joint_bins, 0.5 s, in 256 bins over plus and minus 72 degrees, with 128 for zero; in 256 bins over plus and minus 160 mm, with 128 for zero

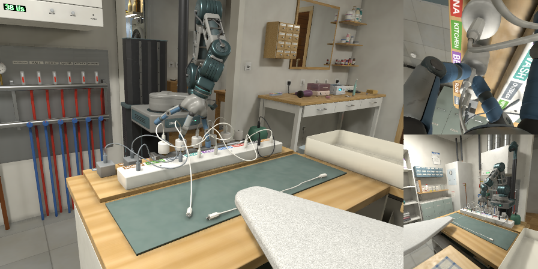R joints -52 69 10 136 27 38 3, 351 -60 896, -22 -31 -93, 81 -59 0, 7, tips 0 -12 156, 106 0 152, 0 13 157, -106 0 152. Torso joints 585. Base. Camera 1204 -540 1180, -80 53 -28, 54 84 4

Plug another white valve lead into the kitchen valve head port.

128 128 128 128 128 128 128 33 128 121 131 135 128 122 128 138 132 121 128 122 128 128 128 128
